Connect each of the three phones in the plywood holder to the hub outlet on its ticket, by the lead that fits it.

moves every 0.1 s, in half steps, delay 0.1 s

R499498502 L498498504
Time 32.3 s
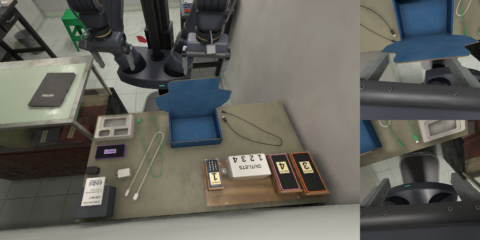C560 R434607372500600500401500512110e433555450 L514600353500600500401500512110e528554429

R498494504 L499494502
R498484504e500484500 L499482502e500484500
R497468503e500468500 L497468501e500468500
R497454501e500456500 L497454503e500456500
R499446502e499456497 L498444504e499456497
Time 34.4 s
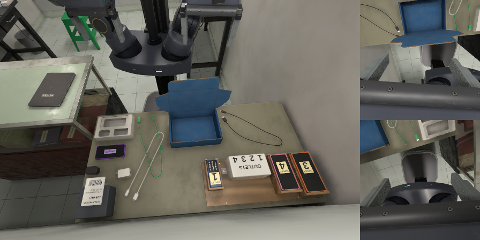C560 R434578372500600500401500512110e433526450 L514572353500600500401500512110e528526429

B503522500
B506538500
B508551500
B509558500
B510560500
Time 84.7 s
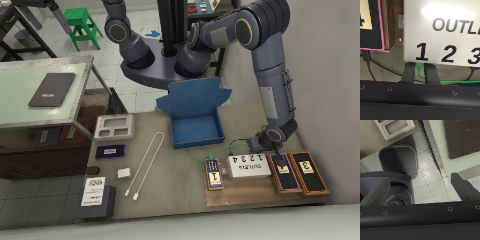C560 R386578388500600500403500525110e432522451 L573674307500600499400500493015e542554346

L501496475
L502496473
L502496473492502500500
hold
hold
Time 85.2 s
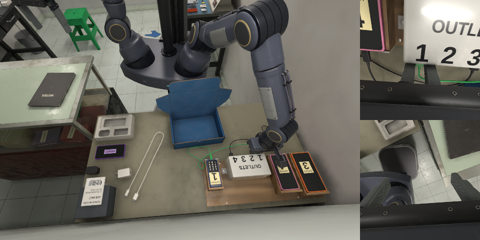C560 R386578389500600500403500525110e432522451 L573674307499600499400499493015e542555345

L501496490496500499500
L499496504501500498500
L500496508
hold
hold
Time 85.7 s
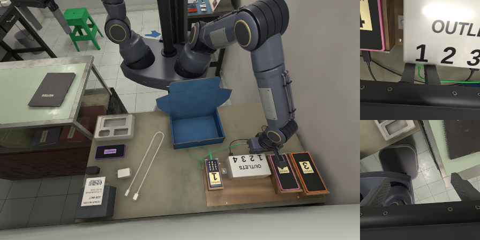C560 R386578388500600500403500525110e432522451 L573674307500600500400500493015e541555346

hold
L499496504
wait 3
L500496506500500500511
hold
hold
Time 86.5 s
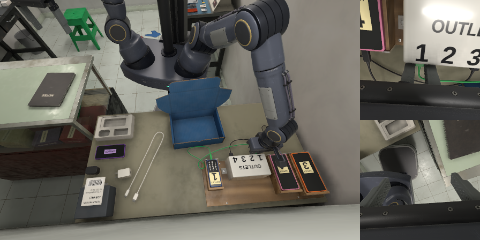C560 R386578388500600500403500525110e432522451 L573674307500600499400500493015e542554346

hold
hold
hold
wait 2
L498500499
hold
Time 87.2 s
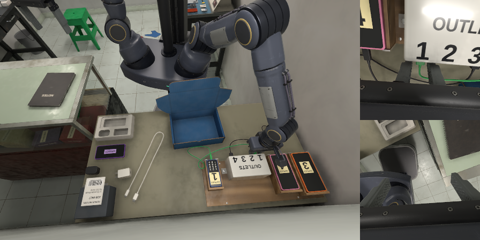C560 R386578388500600500403500525110e432522451 L573674307500600500400500493026e542554346

hold
hold
L497470503
L491440501498502499500
L468418494494506500500
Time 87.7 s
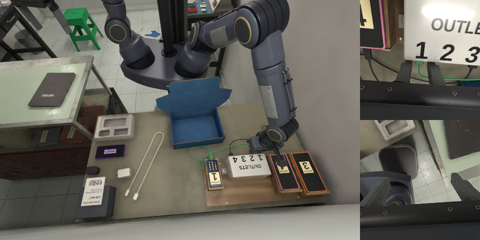C560 R386578388500600500403500525110e432522451 L573671307500600500400500493026e542554347

L443424487492510500503
L415448476492510500500
L397476468494510500500
L388494463494510500500
L388498463492510500500
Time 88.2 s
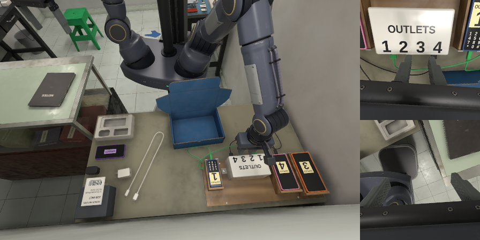C560 R386578388500600500403500525110e432522451 L554658301500600493400500501029e533542355

L387498465491508501500
L387498465491508501500
L385500464491508501500e435506493
L390498464491510501500
L385498464491510501500
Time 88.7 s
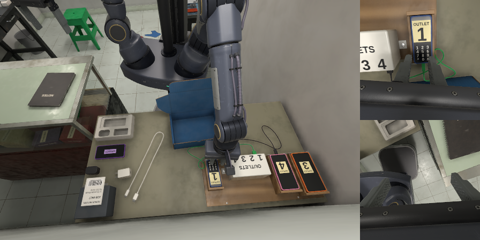C560 R386578388500600500403500525110e432522451 L525658291499599486400500508029e518542353

L385498464491510501500
L389498466491508501500
L392498464491508501500
L387498465491510501500
L385498465491510501500
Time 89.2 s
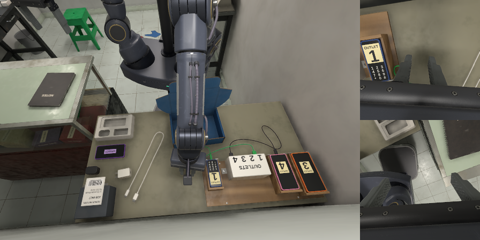C560 R386578388500600500403500525110e432522451 L496658282497598479401500517029e503546352

L387498465491510501500
L388498463491510503500
L390500464492508504500
L392500464492508504500
L391508466491510501500
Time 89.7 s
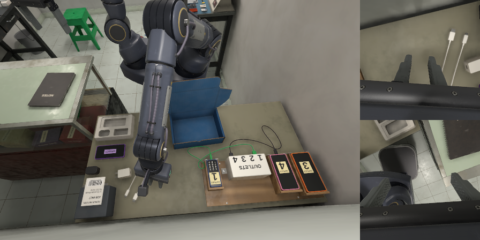C560 R385578388500600500403500525110e432522451 L467658272493596473403500525029e488555350

L395522467489512503500
L418554475491510503500e452570485
L445582481491510503500
L474580490493508502500
L489560496495506503500
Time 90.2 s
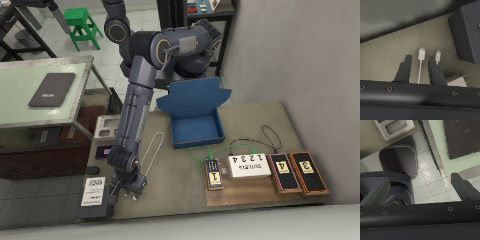C560 R385578388500600500403500525110e432522451 L445670265489594466406501533029e475571347

L498532499
hold
hold
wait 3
L504498501
hold
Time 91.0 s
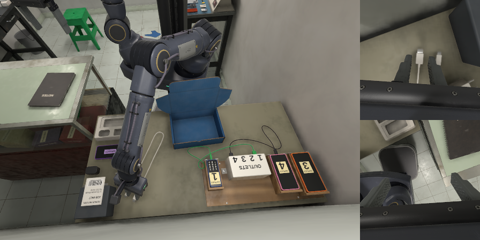C560 R385578388500600500403500525110e432522451 L445676265487593465406500535029e475576345

hold
hold
L501518503
L501536504
L501544504
L499530502
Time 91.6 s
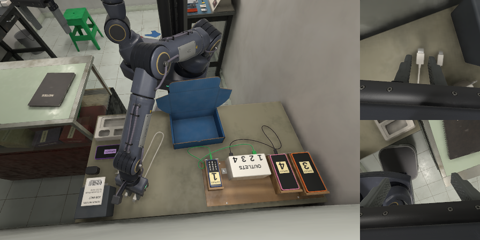C560 R385578388500600500403500525110e432522451 L445680265487593465406500535029e475578344

L501516503
hold
hold
L502498501499500502471
hold
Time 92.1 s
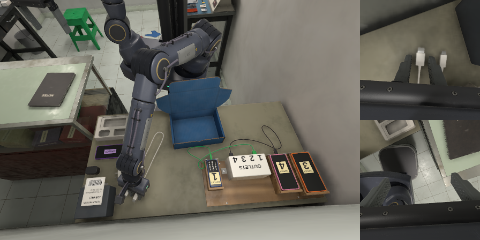C560 R385578388500600500403500525110e432522451 L445685265487593465406500535029e474581343

hold
hold
hold
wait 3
L501474503498498499500
L503446503498494499500
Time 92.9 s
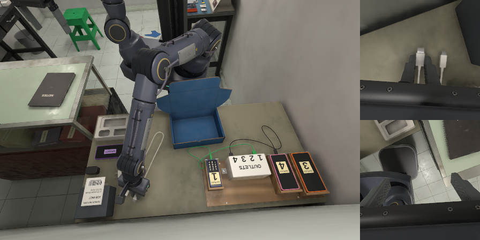C560 R385578388500600500403500525110e432522451 L445684265487593465406500535015e475581343

L508412507500486500500
L520400510503476499500
L542406521500468500500
L565426533500466500500
L585456543500466500500
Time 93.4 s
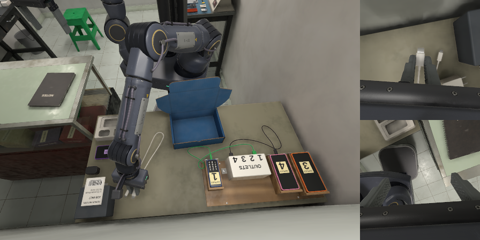C560 R385578388500600500403500525110e432522451 L451663268493593463401500517015e474567351

L596482549501468498500
L603498553501470498500
L602498550500472500500
L602498550500472500500
L604498551500472500500
